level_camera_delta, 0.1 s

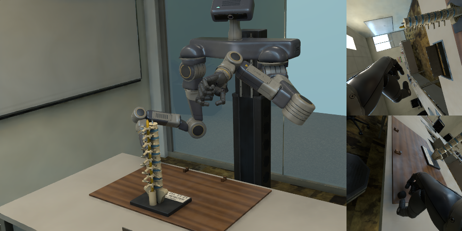R -137 759 1943, 1 100 0, 41 0 -91, 20, tips 17 23 107, 17 71 107, 6 44 74, -10 40 66, -21 39 60. L 116 375 1458, 10 50 -86, 99 0 12, 10, tips 18 -29 107, 17 -65 108, 6 -43 74, -10 -40 66, -21 -39 60. Base. Camera 780, -2 27 96, 100 6 0

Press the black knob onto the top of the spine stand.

R500510500500500500501t500500500i500500500m500500500r500500500l500500500 L500500500500500500501t500500500i500500500m500500499r500500499l500500500 B500500500
